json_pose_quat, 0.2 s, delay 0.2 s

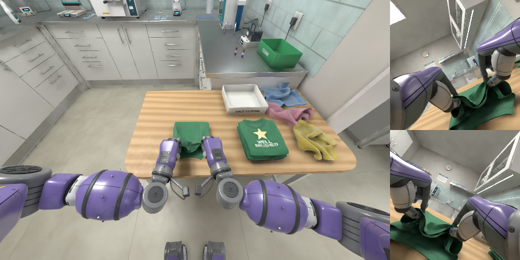R 451 -34 858, 69 23 -68, 70 3 72, 0, tips 15 40 123, 16 54 124, 7 45 63, -10 43 56. L 445 63 856, 71 -19 -68, -70 -2 -72, 0, tips 16 -38 123, 16 -54 124, 7 -45 63, -10 -43 56. Base. Head 0 52. Camera 160 0 1312, 62 0 -78, 0 -100 0
{"right": {"position": [0.451, -0.034, 0.858], "rotation": [0.202, 0.607, 0.688, 0.343], "gripper": 0.000, "thumb": [0.015, 0.040, 0.123], "index": [0.016, 0.054, 0.124], "middle": [0.007, 0.045, 0.063], "ring": [-0.010, 0.043, 0.056]}, "left": {"position": [0.445, 0.063, 0.856], "rotation": [0.211, -0.630, 0.666, -0.339], "gripper": 0.000, "thumb": [0.016, -0.038, 0.123], "index": [0.016, -0.054, 0.124], "middle": [0.007, -0.045, 0.063], "ring": [-0.010, -0.043, 0.056]}, "base": [0.000, 0.000, 0.000], "head": [-0.002, 0.902]}

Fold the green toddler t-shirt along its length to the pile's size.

{"right": {"position": [0.450, -0.037, 0.846], "thumb": [0.016, 0.047, 0.121], "index": [0.018, 0.047, 0.121]}, "left": {"position": [0.443, 0.066, 0.844], "rotation": [0.210, -0.630, 0.667, -0.338], "thumb": [0.016, -0.046, 0.120], "index": [0.018, -0.046, 0.121]}}
